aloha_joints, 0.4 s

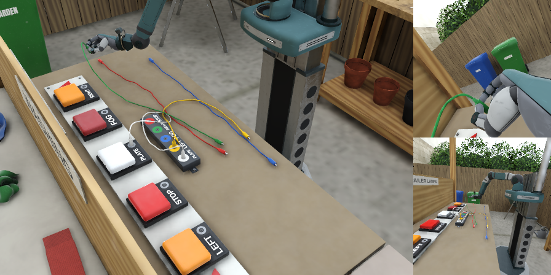R joints 44 76 79 -52 79, 632 -495 144, 95 -9 -28, -9 -100 2, 1, tips 19 34 107, 19 54 110, 7 45 63. Torso joints 779. Base. Camera 1110 1033 1005, -43 -60 -67, -81 59 0
[0.761, 1.321, 1.370, -0.905, 1.376, 0.01, 0.019, 0.034, 0.107, 0.019, 0.054, 0.110, 0.007, 0.045, 0.063, 0.779, 0.000, 0.000, 0.000]

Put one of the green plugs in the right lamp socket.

[0.674, 1.572, 0.987, -0.819, 1.489, 0.00, 0.021, 0.056, 0.092, 0.025, 0.030, 0.090, 0.007, 0.045, 0.063, 0.779, 0.000, 0.000, 0.000]
